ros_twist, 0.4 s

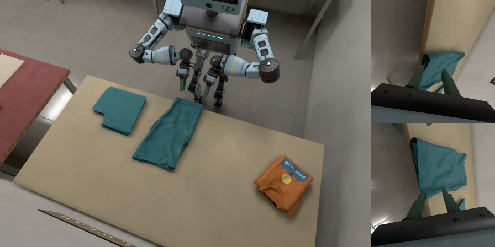R 457 -74 89, 75 11 -66, 66 -1 75, 44. L 457 74 88, 74 -12 -66, 66 1 75, 43. Base. Camera 1222 248 1239, -42 -17 -89, -33 94 -3

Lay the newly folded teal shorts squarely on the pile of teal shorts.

right_twist: {linear: {x: 0.005, y: 0.005, z: -0.068}, angular: {x: 0.02, y: -0.25, z: 0.00}}
right_gripper: {position: 0.044}
left_twist: {linear: {x: 0.005, y: -0.005, z: -0.066}, angular: {x: 0.00, y: -0.26, z: 0.00}}
left_gripper: {position: 0.043}
cmd_vel: {linear: {x: 0.000, y: 0.000}, angular: {z: 0.000}}
